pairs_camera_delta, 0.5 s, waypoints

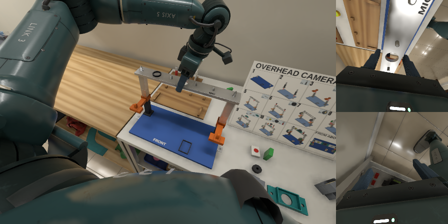R 366 696 585, 1 66 75, -97 20 -16, 110. L 53 -103 480, -24 55 80, -43 67 -60, 62. Base. Head 26 49. Camera 1328, 0 -66 -75

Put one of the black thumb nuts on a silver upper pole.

R: position x=+1 y=-1 z=+0 rotation rx=+0.0 ry=+0.0 rz=+0.1 | L: position x=+5 y=-13 z=-18 rotation rx=+0.0 ry=-0.2 rz=+0.2 grip=+2 | head pan=-0.7 tilt=-0.4
